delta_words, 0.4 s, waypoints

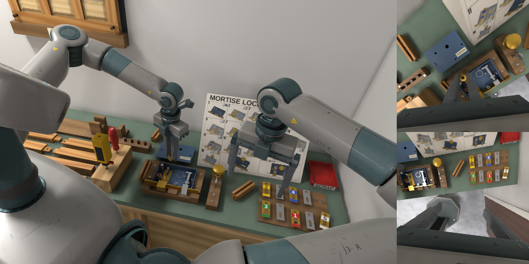R 179 537 456, 0 100 0, 88 0 -47, 128. L -68 707 720, 0 100 0, 77 0 -63, 20. Base. Camera 805, 3 64 77, 100 -5 0

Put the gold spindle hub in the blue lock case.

R right 0 L right 29 near 38 ccw 20 close 8 B500500500
